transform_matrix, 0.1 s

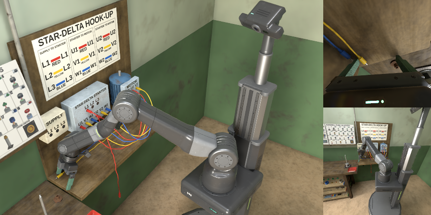R 488 -586 757, 37 -11 -92, 20 98 -3, 109. Base. Camera 939 465 1903, -60 -56 -57, -68 73 0
matrix: -0.908 0.199 0.370 0.488 0.172 0.979 -0.105 -0.586 -0.383 -0.032 -0.923 0.757; gripper: 0.109
base: 0.000 0.000 0.000

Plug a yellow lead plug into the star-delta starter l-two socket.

matrix: -0.938 0.106 0.330 0.476 0.091 0.994 -0.060 -0.578 -0.334 -0.026 -0.942 0.757; gripper: 0.075
